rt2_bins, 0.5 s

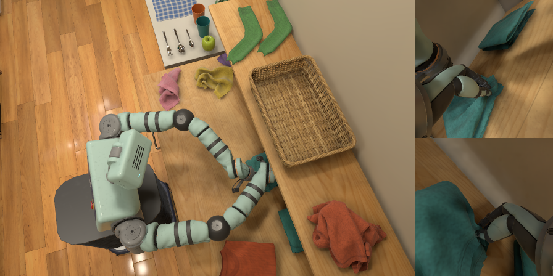R 796 -134 829, 5 1 -100, 100 0 5, 0, tips 12 30 104, 18 44 106, 1 42 106. L 684 -152 829, 13 -7 -99, -92 37 -14, 0, tips 12 -37 105, 18 -47 106, 4 -48 104. Base. Camera 414 -392 2130, 8 37 -93, 96 -28 -4

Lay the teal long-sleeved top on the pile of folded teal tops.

0 130 129 128 128 128 128 255 128 124 131 129 132 130 128 131 130 127 129 128 128 128 128 254 128 135 132 129 124 131 128 126 129 128 128 128
